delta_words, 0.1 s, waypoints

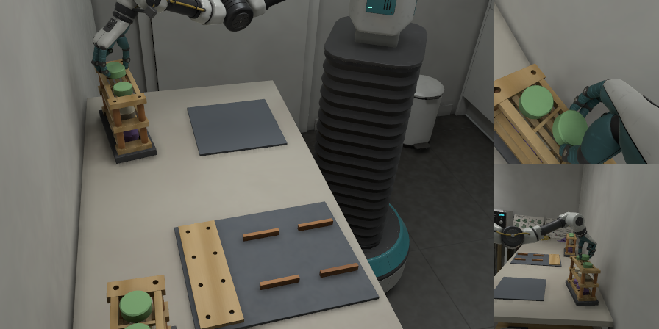R -369 682 1323, 0 100 0, -74 0 -68, 45, tips 15 14 124, 23 74 125, 6 74 125, -10 43 56, -22 41 51. Base. Camera 912, 1 61 79, 100 -1 0

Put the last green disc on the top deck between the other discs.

R right 2 down 16 away 2 tipaway 0 close 15t500518498i499493498m500490497r500499500l501499501 B500500500
